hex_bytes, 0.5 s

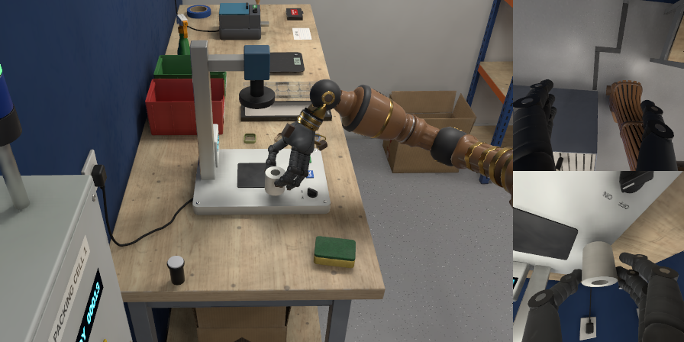R 49 819 1058, -50 81 -30, 52 0 -85, 46, tips 0 -31 145, 23 39 147, 0 32 148, -23 39 147. L 230 771 150, 0 100 0, -2 0 100, 126, tips 0 76 145, 23 -74 147, 0 -74 147, -23 -74 147. Camera 1824, 0 61 79, 100 0 0

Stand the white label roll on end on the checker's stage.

8F037C7D28A880990AC1980080080080080080080080080080080080084483B7FE800800823000800800800800800800800800800800800800
